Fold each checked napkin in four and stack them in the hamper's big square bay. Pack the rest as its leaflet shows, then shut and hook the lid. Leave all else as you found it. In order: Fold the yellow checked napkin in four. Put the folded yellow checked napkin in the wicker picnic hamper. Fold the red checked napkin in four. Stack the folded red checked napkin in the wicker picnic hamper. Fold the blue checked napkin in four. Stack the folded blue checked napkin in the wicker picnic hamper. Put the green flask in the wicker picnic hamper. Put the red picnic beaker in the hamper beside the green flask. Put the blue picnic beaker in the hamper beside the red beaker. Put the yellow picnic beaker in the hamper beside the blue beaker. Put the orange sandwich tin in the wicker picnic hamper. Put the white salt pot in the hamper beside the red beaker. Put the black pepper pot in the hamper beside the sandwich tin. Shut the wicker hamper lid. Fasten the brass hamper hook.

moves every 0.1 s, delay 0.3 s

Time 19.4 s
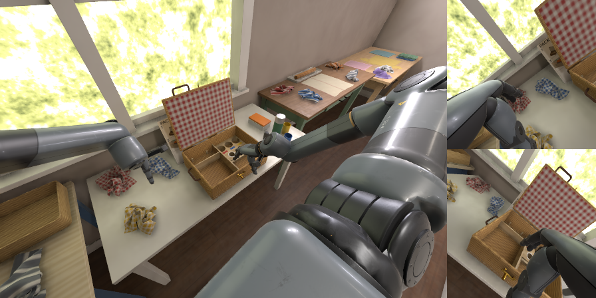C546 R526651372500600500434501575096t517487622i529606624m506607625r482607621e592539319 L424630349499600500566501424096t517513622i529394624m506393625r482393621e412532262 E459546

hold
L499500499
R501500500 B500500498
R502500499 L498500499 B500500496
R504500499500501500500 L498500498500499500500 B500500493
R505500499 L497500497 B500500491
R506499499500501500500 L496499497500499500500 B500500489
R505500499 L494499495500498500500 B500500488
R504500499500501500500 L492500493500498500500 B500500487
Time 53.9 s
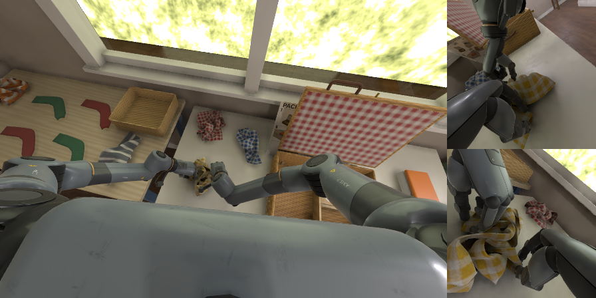C563 R490707318500600500483500598000t517538621i524556622m506544572r487540564e565603285 L458706318500600500400500490004t517468623i525438624m506456574r487460566e395591279 E506563

Rt499489503i501511503 Li499509497r500500497
Rt499494501i500504501 Lm500500497r500500497
Rt500501500i500500501m500500501 Lt501490496i499510496m500500497r500500497
Rt500508498i499494498m500500499r500500499 Lt501490497i499509497m500500497
Rt501515497i499487496m500500497r500500497 Lt501491497m500500497r500500497
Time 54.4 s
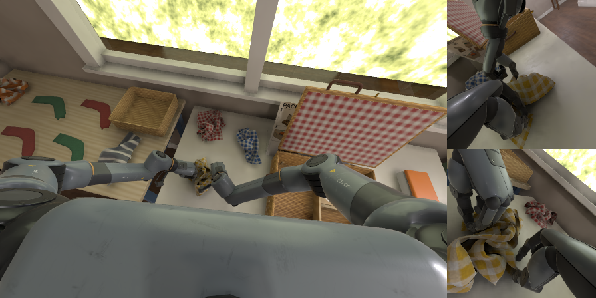C563 R490707318500600500483500598008t517529623i525565625m506544574r487540566e565603285 L458707318500600500400500490000t518458620i524447621m506456571r487460563e395591279 E506563

Rt502520494i499481493 Lt501492497i499507497m500500497r500500497
Ri499486495m500500497r500500497 Lt501495499i499505499m500500497
Rt499490503i500508504m500500503r500500503 Lt501499500i500502500m500500497r500499498
Rt501500500i500499500m500500502r500500502 Lt502493498i500507497m500499498
Rt502513495i499487494m500500499r500500499 Lt502489496i499510495r500499499
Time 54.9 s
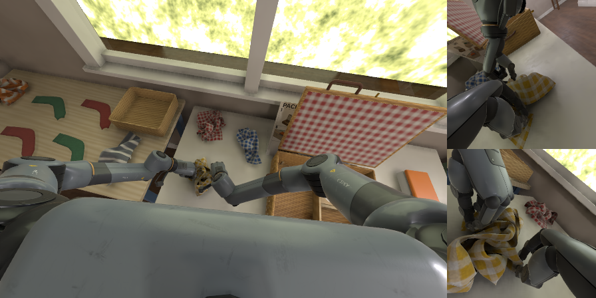C563 R490707318500600500483500598000t517542621i524553622m506544572r487540564e565603285 L458707318500600500400500490000t517457620i524447622m506456567r487460559e395591279 E506563

Rt504528487i498474485 Lt503479490i498520489r500499500
Rt504527487i498476486m500500497r500500497 Lt504474487i498524486r500499500
Rt504524488m500500497r500500497 Lr500499499
Rm500500497
Ri498478487m500500497r500500497 Lm500500499
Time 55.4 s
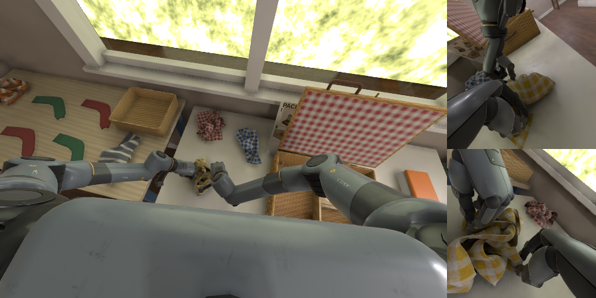C563 R490707318500600500483500598000t517543621i524552622m506544571r487540563e565603285 L458707318500600500400500490000t516456621i524448622m506455564r487458557e395591279 E506563

Rt508521489m500500497 Li499513492
Ri499482489m500500497r500501497 Lt504513506i501486507m500502511r500502510
Rt509517491i499487492m500500497 Lt504510506i501488507
Rm500500497 Li501491506
Rm500500497r500501499 Lt504505504i500495504r500500503
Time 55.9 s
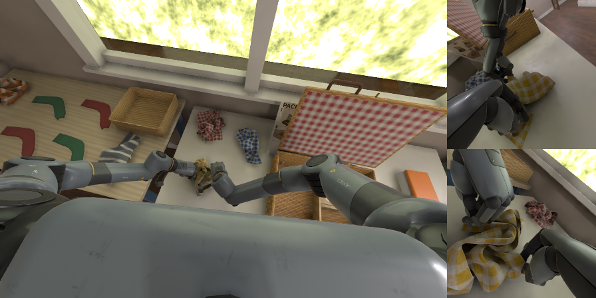C563 R490707318500600500483500598000t511551617i523541617m506545567r487540559e565603285 L458707318500600500400500490000t513447617i523458618m506455564r486458557e395591279 E506563

Rt509517492 Lt504504503i500497502
Rr500501499 Lt504503503i500499501
Lt505500501i500500501
Lt506488495i499512494m500500498r500500498
Lt508474486i498525484m500500497r500500497
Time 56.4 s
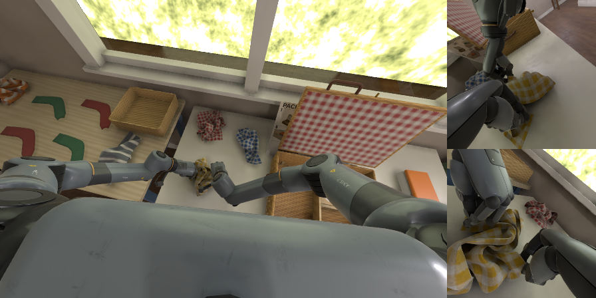C563 R490707318500600500483500598000t511552617i523541617m506546565r487542557e565603285 L458707318500600500400500490000t512451622i523454623m506456575r487460567e395591279 E506563

Lt509469484i498529480r500500497
Li498526482m500500497r500500497
Lt509473487i498522485m500500497r500500497
Lt510474486m500500497r500500497
Lt510473486m500500497r500500497
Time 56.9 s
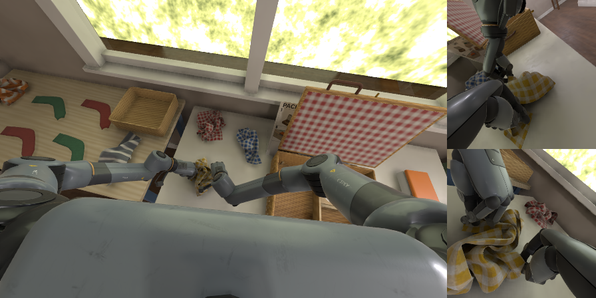C563 R490707318500600500483500598000t511552617i523541618m506546565r486542556e565603285 L458707318500600500400500490000t511447620i523462619m506454573r487460564e395591279 E506563

Li498523483m500500497r500500497
hold
Li498522484m500500497r500499498
Lr500499498
hold
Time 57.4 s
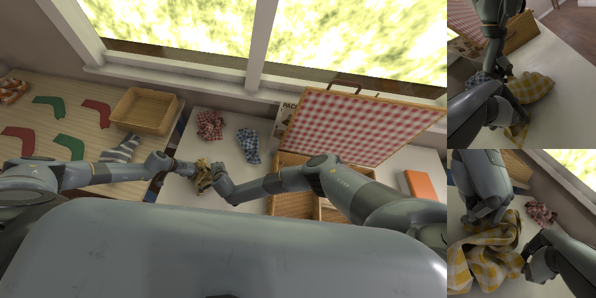C563 R490707318500600500483500598000t511552617i523541618m506546565r486542556e565603285 L458707318500600500400500490000t510446620i523462619m506450572r487459559e395591279 E506563

Lr500499499
Lr500499499
hold
Lr500499500
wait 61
Rt507514493i499490494r500500501 Lt510478488i499517488m500501499
Rt504499500i500503501m500498503r500499504 Lt506495497i500501498m500502500r500502504
Rt506480505i502521506m500496506r500500507 Lt506517503i502478506m500505502r500502507
Rt505472506i503528507m500499506r500498509 Lt503524503i502475505m500507503r500500507
Rt506469506i503531507m500500504 Lt503522503i502478505m500504503r500500506
Rt505480503i502518503m500501505 Lt501522503i502479504m500502502r500501504
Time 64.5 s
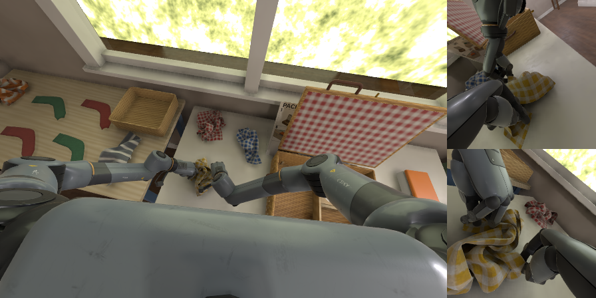C563 R490707318500600500483500598000t510552617i523541618m506545565r487542558e565603285 L458707318500600500400500490000t511445620i523461620m506449572r486457557e395591279 E506563

Rt503491501i501506501 Lt503512502i501491501
hold
hold
Ri500499500
R500499500t500501500 L500498500
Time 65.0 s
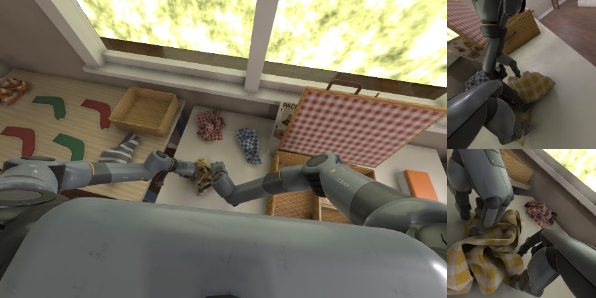C563 R490707318500600500483500598022t518520624i526572625m506544574r487540566e565603285 L458707318500600500400500490010t514472623i525434625m506456575r487459566e395591279 E506563

R501495500t500502500i500498500 L499495500
R501488500t499503500 L498489500
R503480500 L498482499
R503472499e515487511 L497476499
R504466499e517483512 L496470499
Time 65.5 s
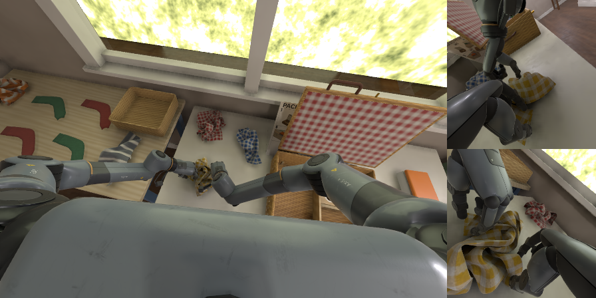C563 R490705318500600500483500598020t518521624i526571625m506544575r487540566e566603286 L458705318500600500400500490014t516475624i525433625m506456575r487460567e394590279 E506563

R503469500e514485510 L497473499
R502484500 L499486500
hold
hold
hold
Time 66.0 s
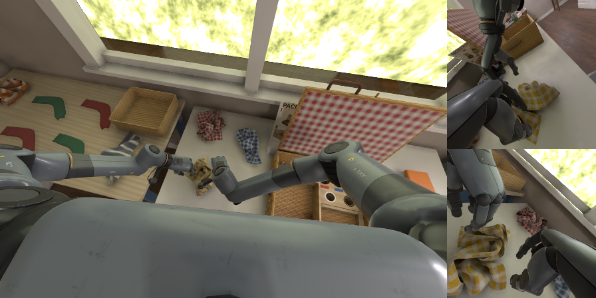C563 R492690318500600500483500598018t517523624i526570625m506544575r487540566e574596291 L456692317500600500400500490014t516475624i525433625m506456575r487460567e388579281 E506563

Li500498501
Lt500508501i501490502m500500509
Lt500521501i502480502m500488531
Lt500532499i503469499m500459546
Lt501530497i503472497m500447538
Li502482496m500452517
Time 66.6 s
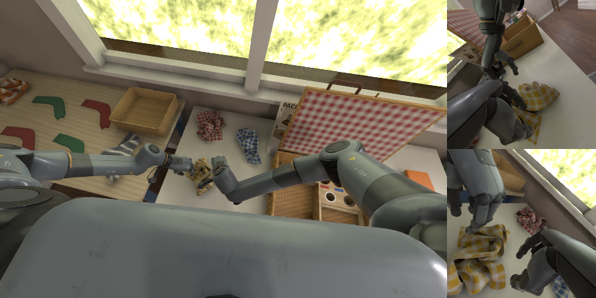C563 R492690318500600500483500598018t517523624i526570625m506544575r487540566e574595291 L456692317500600500400500490017t516476624i526430626m506456577r487460567e387579281 E506563

Lm500472502
Lt500503499m500487499
hold
Ri500501500m500500501
Rt500493501i501509501m500501509
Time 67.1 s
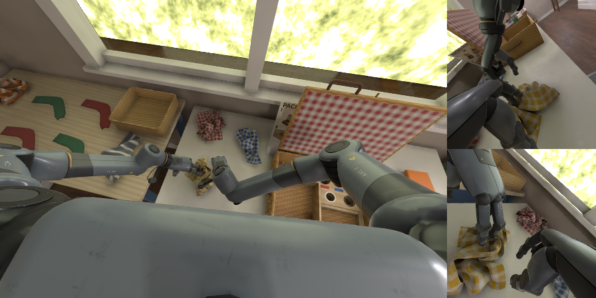C563 R492690318500600500483500598018t517523624i526570625m506544575r487540566e574595291 L456692317500600500400500490096t517512622i529394623m506396625r487460567e387579281 E506563

Rt500481501i502522501m500508529
Rt500471499i503527500m500534545
Rt500472497i502524498m500555538
Rm500551520
Ri501507497m500532503
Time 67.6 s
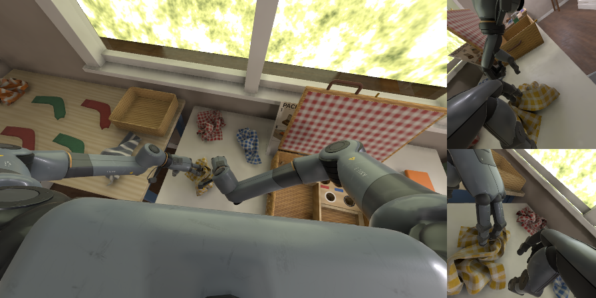C563 R492690318500600500483500598039t517511625i527586627m506546595r487540566e574595291 L456692317500600500400500490096t517513622i529394623m506393625r487460567e387579281 E506563

Rm500514500
Rm500506499
hold
hold
hold
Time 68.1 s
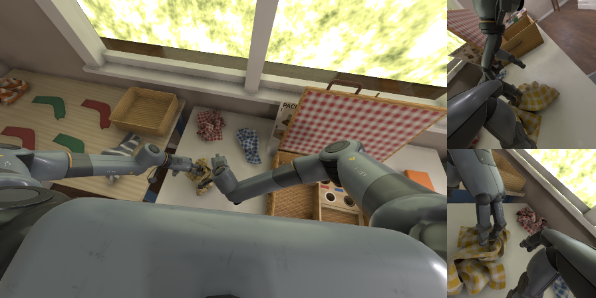C563 R492690318500600500483500598096t517488622i529602625m506606625r487540566e574595291 L456692317500600500400500490096t517513622i529394623m506393625r487460567e387579281 E506563

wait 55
R500500499t500511502i500498500m500495500 Lt500490502i499509502m500504500
Rt500516502i499493500m500490500 Lt500484502i499514502m500509500
R500500498t500517501i499490499m500487500 Lt500484501i499515501m500512500
Rt500513500i499492499m500487500 Lt500488500i499511500m500512500
R501500498t500512500i499492499m500487500 Lt500490500i499510500m500512500
Rt500510500i499489500m500488500 Lt500487500i499511500m500512500
R500501499t500509500i499488500m500488500 Lt500485500i499511500m500512500
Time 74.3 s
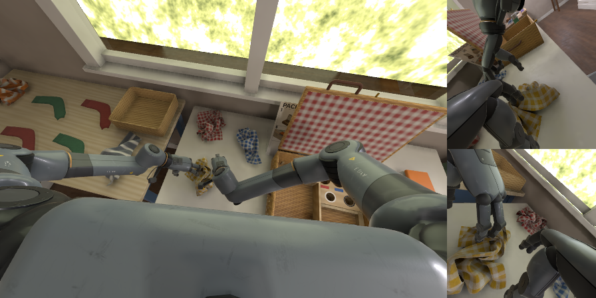C563 R492690318500600500483500598078t517502624i528594625m506598624r487540566e574595291 L456692317500600500400500490077t517499624i528407625m506402625r487460567e387579281 E506563

R500501499i499489500m500489500 Li499511500m500512500
R500501498i500495500m500495500 Lt500491500i499512500m500512500
Rt500498500i500499500m500499500 L501501500t500493500i499506500m500512500
R500500498t500506499i500497499m500497499r500500499 Lt500498500i499506500m500505500
R500501498t500501500i500498500m500498500r500500501 Lt500497500m500505500
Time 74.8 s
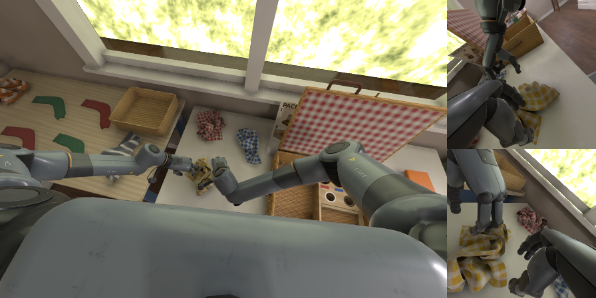C563 R492691317500600500483500598046t517517624i526579625m506578624r487540566e574596291 L456692317500600500400500490041t517480624i526424625m506421625r487460567e387579281 E506563

Rt500505500i500497500m500498500r500501500 L500501499t500495499i500505499m500503499r500500499
R500501499t501511498i499494499m500494499r500500498 Lt500498500i500501500m500502500r500501500
R500501499t500499500i500500501m500500501r500499500 L501501500m500501500r500500501
R500501499i500502501r500499501 Li500499500r500500501
R500501499m500503501 L501501500
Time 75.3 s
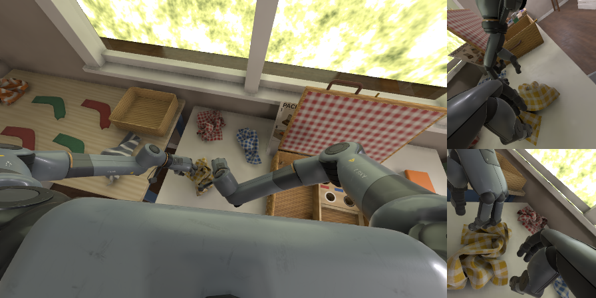C563 R492691316500600500483500599039t517520623i526575624m506575624r487540567e574596290 L456692317500600500400500490023t517473624i525434625m506432625r487460567e388579281 E506563

R500502499i500501500
R500502499 L501501499
R500502499 L501501499
R500502499 L501501499
R500502499 L501501500
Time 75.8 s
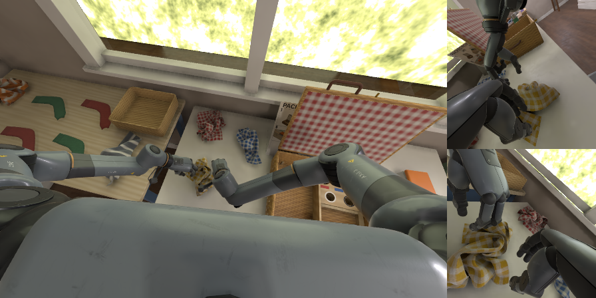C563 R492692315500600500483500598039t517519623i526575625m506574625r487540567e574597290 L457693317500600500400500490023t517473624i525434625m506433625r487460567e388579281 E506563

R500502499 L501502500
R500502499 L501502500
R500502499
R500503499 L501502500
R500505499 L501504499
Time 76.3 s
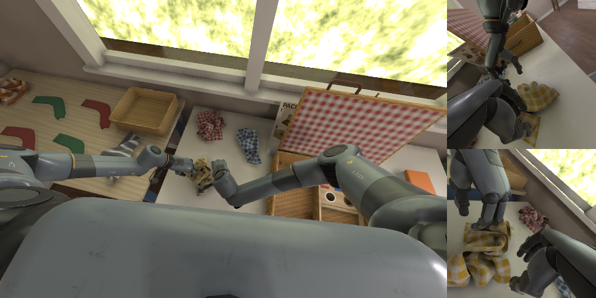C563 R492693315500600500483500598039t517519623i526575625m506575625r487540567e574597289 L457694317500600500400500490023t517473624i525434625m506433625r487460567e388580281 E506563

R500507498 L501506499
R500510498 L501509499
R499513499e493505497 L502512499
R499515500e491505497 L502515499
R500517500e491507495 L502517500
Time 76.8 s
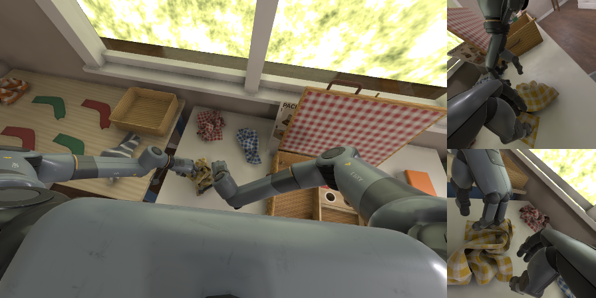C563 R492696314500600500483500599039t517519623i526575625m506575625r487540567e573599288 L458696317500600500400500490023t517473624i525434625m506433625r487460567e389582281 E506563

R500518499e491508494 L502518500
R500517499 L502516499
R500510499 L501509499
hold
R500500500 L500500500
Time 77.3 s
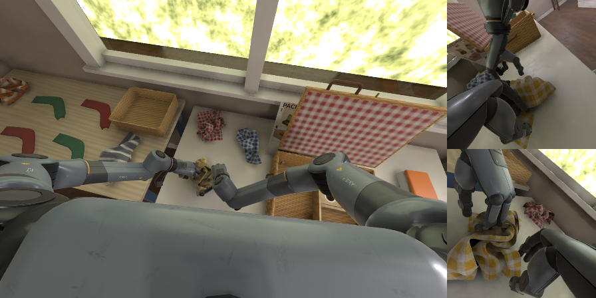C563 R492705314500600500483500599039t517519623i526575625m506575625r487540567e569602286 L459704316500600500400500490023t517473624i525434625m506433625r487460567e393589279 E506563

hold
Rt500503501i500496500m500497500 Lt500497500i500503500m500503500
Rt500502500i500498500m500499500 Lt500496499i500502500m500502500r500500499
Rt501509499i500495499m500496499r500501498 L500500500t500490498i500504499m500504499r500500497
Rt501516497i499491498m500492498r500500497 Lt500499500i500501500m500501500r500500499
Rt501519495i499490498m500490497r500500497 Lt500500501i500502500m500502500r500500501
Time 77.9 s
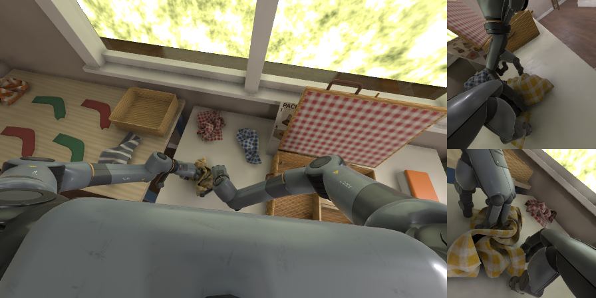C563 R492707314500600500483500598037t517520624i526573625m506573625r487540567e567603284 L459707316500600500400500490020t517472624i525435625m506435625r487460567e395591279 E506563

Rt501515496i499491498m500491498r500500497 Lt500501500i500500501r500500501
Rt499494502i500500501m500500501r500500503 Lt500492498i500504499m500504499r500500499
Rt499492503r500500503 Lt500498500i500501500m500501500r500500501
Rt500500501i500499500m500499500r500501500 Lt500494499i500503499m500503499r500500499
Rt501512496i499494498m500493498r500500497 Lt500504501i500500501m500500501r500500501
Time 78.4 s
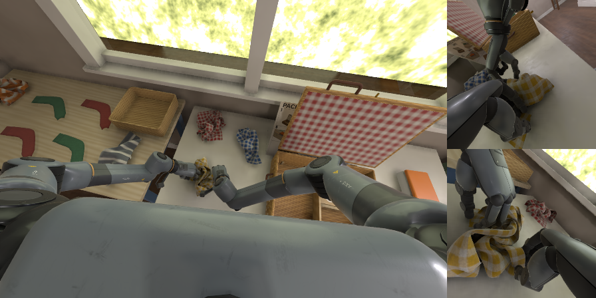C563 R492707314500600500483500598006t518540619i525561623m506562622r487540563e567603284 L459707316500600500400500490013t517468623i525437625m506438624r487460566e395591279 E506563

Rt500498501i500500501m500500501r500500501 Lt500501501i500502501m500502501
Rt499496503i500500502m500499502 Lt500501500i500500499m500500501
Rt499492503i500502501m500502502 Lt501491498i500504498m500504498r500500498
Rt500504499i500498499m500497499r500501500 Lt500498499i500502499m500502499r500499500
Rt501514496i499493498m500493498r500500497 Lt500495499i500504500m500504499r500500499
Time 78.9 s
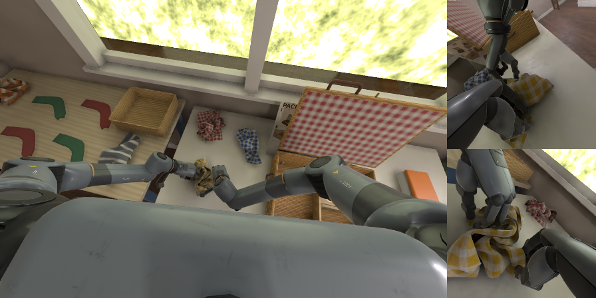C563 R492707314500600500483500598008t518537621i525562624m506562623r487540565e567603284 L459707316500600500400500490009t517465623i525440625m506440625r487460567e395591279 E506563

Rt502516495i499492498m500492497 Lt501492497i499506499m500505498r500500497
Rt501513496m500493498r500500497 Lt501487495i499508498m500507497r500500497
Rt501510496i500494498m500495498r500500497 Lt501488495i499507497m500506497r500500497
Rt501510496i499493498m500495498r500500497 Lr500500497
Rt501511496m500495498r500500497 Lt500507503i500499501m500497503r500500504
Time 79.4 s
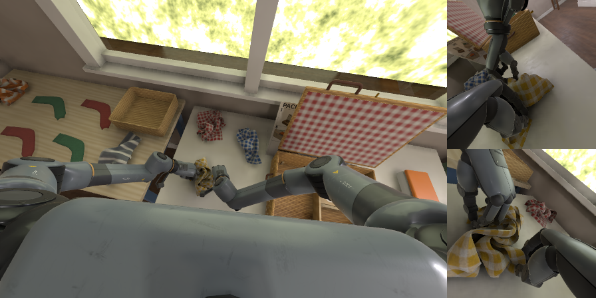C563 R492707314500600500483500598000t518543621i524558623m506557623r487540564e567603284 L459707316500600500400500490000t518458622i524445624m506445623r487460565e395591279 E506563

Rr500500497 Lt500504503i500501501m500500503
Ri499492498m500494498
Rt501511495i499492497r500501498 Lt500498501i500504500m500504500
Rt501512495r500501498 Lt500496500i500504500m500505500
Ri499492497m500494497 Lt500496500i500505500m500505500
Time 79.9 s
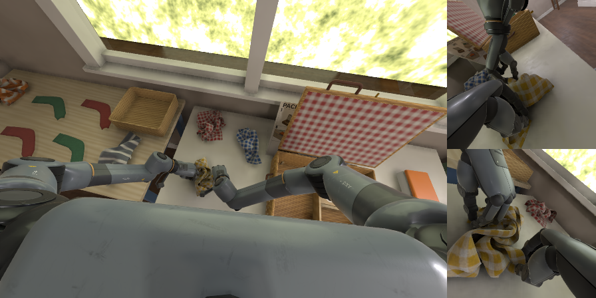C563 R492707314500600500483500598000t517543621i524558624m506556623r487541559e567603284 L459707316500600500400500490000t517460623i524446624m506447624r487460566e395591279 E506563

Rr500501499 Lt500494500i500505499
Lt501493498m500503498
Lt502484494i499509497m500507496r500500497
Rr500501500 Lt502487495i500506498m500505497
Lt501500498i501493501m500494499r500500499
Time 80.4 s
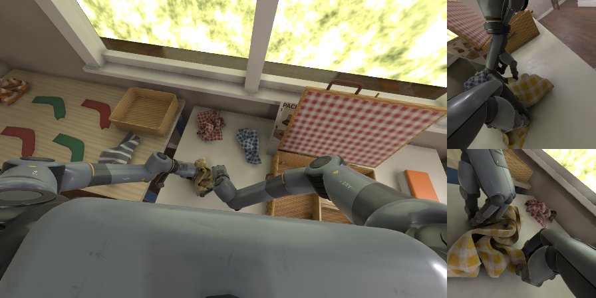C563 R492707314500600500483500598000t517543621i524557624m506555623r487542557e567603284 L459707316500600500400500490000t516460625i524449625m506451625r487459567e395591279 E506563

Lt500514500i501486501m500485501r500500502
Lt500517500i502481500m500482501
Lt500516500m500484500
Lt500509500
hold
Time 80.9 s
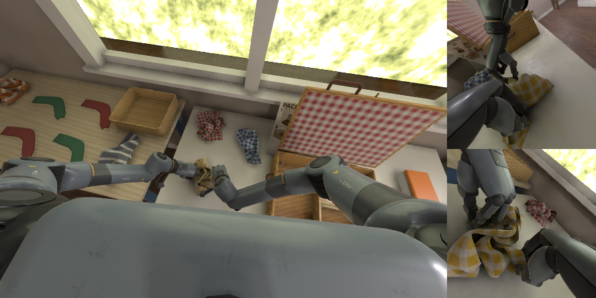C563 R492707314500600500483500598000t517543621i524557624m506555623r486543557e567603284 L459707316500600500400500490000t517461623i524444626m506446624r487460565e395591279 E506563

Lm500498500
hold
hold
R500497500 L497496501
R500493501 L491490502
R500487502 L483482503
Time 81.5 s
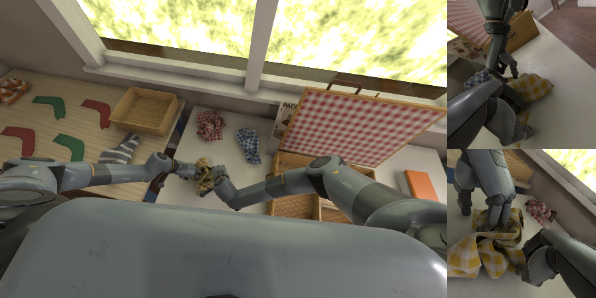C563 R492707314500600500483500598000t517543621i524557624m506555623r486543557e567603284 L459707316500600500400500490031t517477624i526430625m506430624r487459566e395591279 E506563

R500480503 L475475504
R500475503 L473471505
R500473504e510487511 L475472505
R500473504502499501500e510486511 L479476504500500499500t500504499i500495499m500496500
R501473504505496502500e513486509 L484481503500499498500t500510499i501490499m500490500
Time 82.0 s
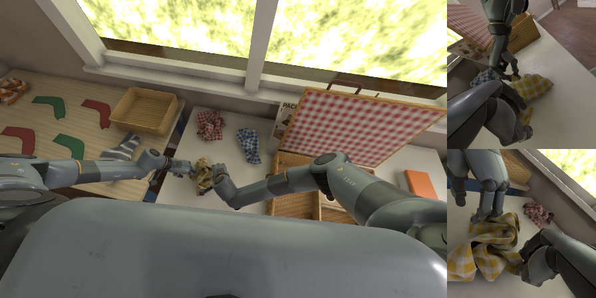C563 R492703314500600500483500598000t517543621i524557624m506555623r486543557e570601286 L453701317500600500400500490031t517477624i526430625m506429624r487459566e389584278 E506563

R502473504506493503500 L487484502500498497500t500515500i501485500m500485500
R502473504506493503500 L487485502501498496500
R502473505507493504500 L488485502501498496500
R501472505507493504500e515484505 L488486501501498496500
R501471506507493504500e514482506 L488486502500498496500
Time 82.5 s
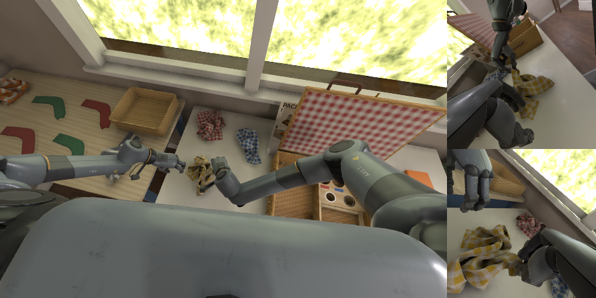C563 R492686317497600506477494597000t517543621i524557624m506555623r486543557e577594291 L441687320503600501401503489049t517486623i527420625m506420624r487459566e382573274 E506563

R502470507506493504500e515483505 L489486502500498496500
R503470507506494503500e516482504 L490486502501498496500
R503469507507494503500e515482503 L490487501501498497500
R502468508507493504500e516481502 L491487502501498497500
R502467509506493504500e516480501 L491488501501498496500
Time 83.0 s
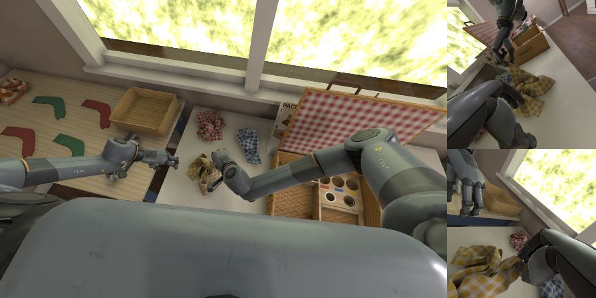C563 R493670321488598517466479592000t517543621i524557624m506555623r486543557e586585294 L435678321510599502402511485062t516493624i527414625m506414624r487459566e378568268 E506563

R503466509506493504500e516477501 L491488501501498496500
R503465510507493504500e516477500 L491489501501498496500
R503464510507493504500e516478498 L493490501500497496500
R503463511507494504500e515478497 L493490501500497497500
R503462511507494504500e514478496 L493491501501498497500
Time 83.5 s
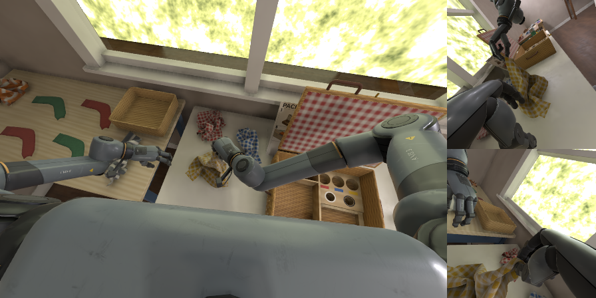C563 R494652326478594527456466583000t517543621i524557624m506555623r486543557e595574295 L430671322517598505403518481062t516493624i527414625m506414624r487459566e376564264 E506563

R503461511506493504500e515477494 L495492501501498496500
R503460512506493504500e515477493 L495493500501498496500
R503459513507493503500e513479492 L495494500501498496500
R503458514507493504500e514479490 L496495500501498496500
R503457514507493504500e512479490 L497496501501498497500
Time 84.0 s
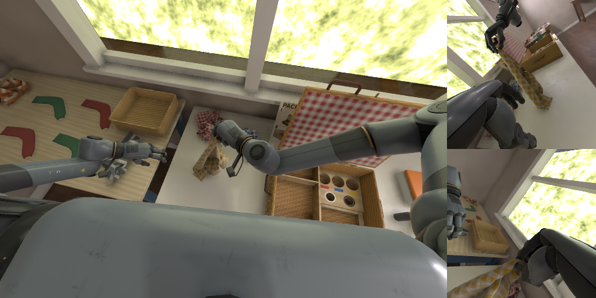C563 R495631332468587536450452572000t517543621i524557624m506555623r486543557e603561293 L426666322524597507406525477062t516493624i527414625m506414624r487459566e375561261 E506563

R504456514507493504500e512482488 L498498500500498497500
R504455514506493504500e512484487 L498498500500498496500
R503465511505495503500e509488489 L499499500501498497500
R501484506
R500496502
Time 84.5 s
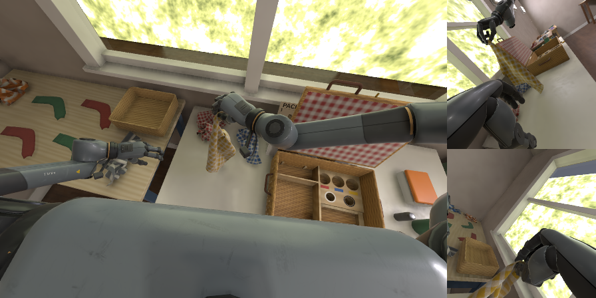C563 R496607340457580542445440557000t517543621i524557624m506555623r486543557e611549288 L424664323530595509409532474062t516493624i527414625m506414624r487459566e374560259 E506563

R500500500
hold
hold
hold
hold
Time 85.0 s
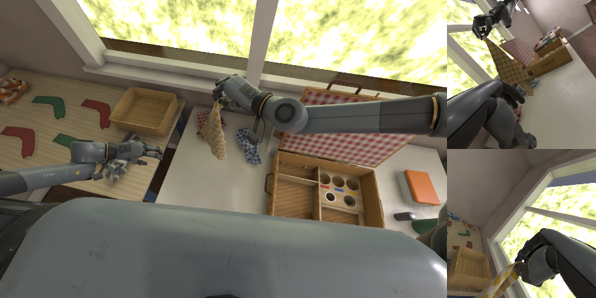C563 R497598343453577544444436552000t517543621i524557624m506555623r486543557e613546285 L424663323533594510410534473062t516493624i527414625m506414624r487459566e374561258 E506563

L501500499
hold
hold
hold
hold
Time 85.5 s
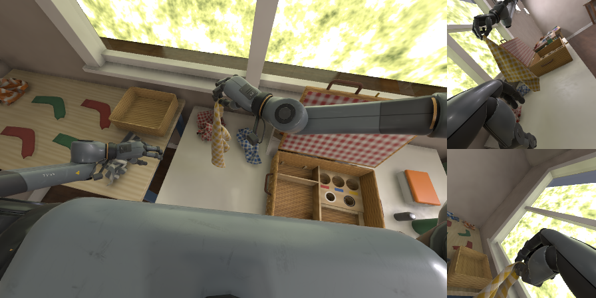C563 R497598343453577544444436552000t517543621i524557624m506555623r486543557e613546285 L424663323533594510410534473062t516493624i527414625m506414624r487459566e374561258 E506563

hold
hold
hold
hold
hold
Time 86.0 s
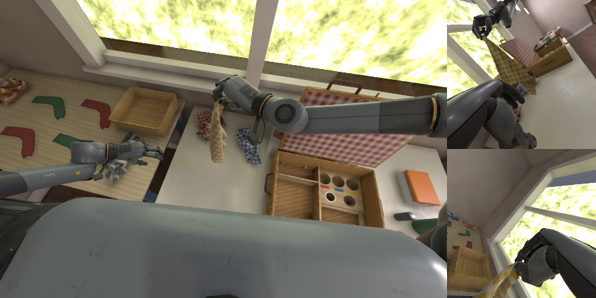C563 R497598343453577544444436552000t517543621i524557624m506555623r486543557e613546285 L424663322533594510410534473062t516493624i527414625m506414624r487459566e374560258 E506563

hold
hold
hold
hold
hold
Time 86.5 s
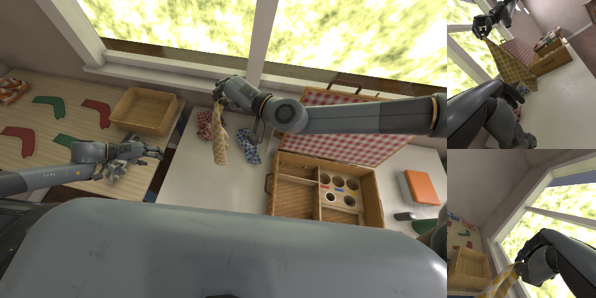C563 R497598343453577544444436552000t517543621i524557624m506555623r486543557e613546285 L424663322533594510410534473062t516493624i527414625m506414624r487459566e374560258 E506563

hold
hold
hold
hold
hold
